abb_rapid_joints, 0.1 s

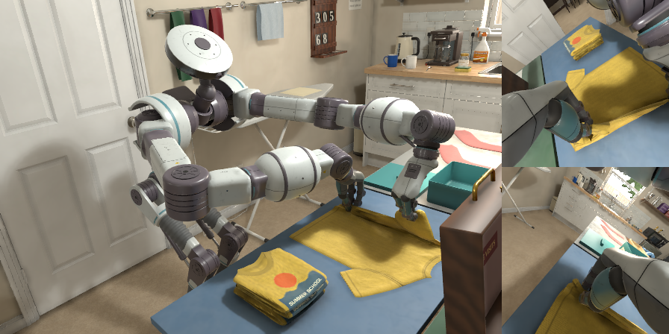R joints -59 144 90 101 99 -48 -20, 725 51 830, 2 8 -100, 18 98 8, 0, tips 20 45 153, 27 65 155, 5 61 155. L joints 123 5 -73 40 94 -90 -66, 933 -37 903, 6 29 -96, 17 94 29, 0, tips 20 -47 154, 31 -62 155, 6 -61 153. Torso joints 292. Base. Camera 1148 -1052 1485, -55 73 -39, 81 58 -7
T_ROB_R: MoveAbsJ [-59.4,143.6,89.7,101.1,98.6,-47.8,-20.4], vmax, fine, tool0;
T_ROB_R: g_MoveTo 0.0;
T_ROB_R: Set_thumb [19.9,45.2,153.0];
T_ROB_R: Set_index [26.7,64.6,154.6];
T_ROB_R: Set_middle [4.9,60.6,154.5];
T_ROB_L: MoveAbsJ [123.4,4.7,-73.2,39.6,93.8,-90.2,-65.6], vmax, fine, tool0;
T_ROB_L: g_MoveTo 0.0;
T_ROB_L: Set_thumb [20.2,-46.9,153.7];
T_ROB_L: Set_index [31.4,-62.2,154.8];
T_ROB_L: Set_middle [5.9,-60.9,153.4];
Set_torso [292.3];
Set_base [0.0,0.0,0.0];

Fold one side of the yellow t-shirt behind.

T_ROB_R: MoveAbsJ [-58.9,141.6,88.8,102.0,101.9,-44.3,-23.2], vmax, fine, tool0;
T_ROB_R: Set_thumb [24.9,75.3,140.5];
T_ROB_R: Set_index [28.8,45.0,145.7];
T_ROB_R: Set_middle [6.7,50.1,149.0];
T_ROB_L: MoveAbsJ [123.6,3.8,-73.8,39.6,93.2,-90.0,-64.7], vmax, fine, tool0;
T_ROB_L: Set_thumb [25.1,-79.1,140.6];
T_ROB_L: Set_index [28.0,-40.5,145.2];
T_ROB_L: Set_middle [6.6,-53.4,149.4];
Set_torso [291.5];
